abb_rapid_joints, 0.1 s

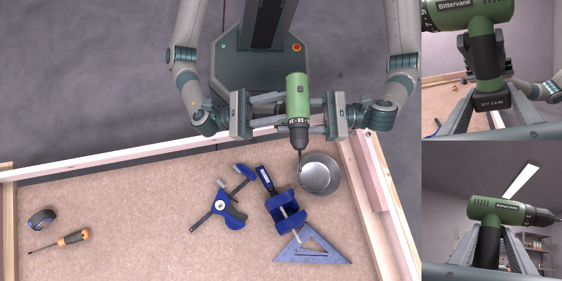R joints 31 17 -18 96 -38 56 -74, 606 -45 328, 1 82 57, 100 0 -1, 47. L joints 42 23 -34 101 -73 57 -48, 601 -51 234, 0 -100 -7, -100 0 1, 62. Torso joints 626. Camera 909 -225 1050, -28 -2 -96, -3 100 -1
T_ROB_R: MoveAbsJ [30.9,17.4,-17.9,96.2,-38.5,56.4,-74.2], vmax, fine, tool0;
T_ROB_R: g_MoveTo 47.4;
T_ROB_L: MoveAbsJ [42.2,23.4,-34.1,101.3,-73.1,56.9,-48.1], vmax, fine, tool0;
T_ROB_L: g_MoveTo 61.8;
Set_torso [625.6];

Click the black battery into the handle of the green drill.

T_ROB_R: MoveAbsJ [30.9,17.5,-17.9,96.4,-38.5,56.2,-74.1], vmax, fine, tool0;
T_ROB_R: g_MoveTo 72.0;
T_ROB_L: MoveAbsJ [42.1,23.4,-34.0,101.4,-73.2,56.9,-48.0], vmax, fine, tool0;
T_ROB_L: g_MoveTo 52.1;
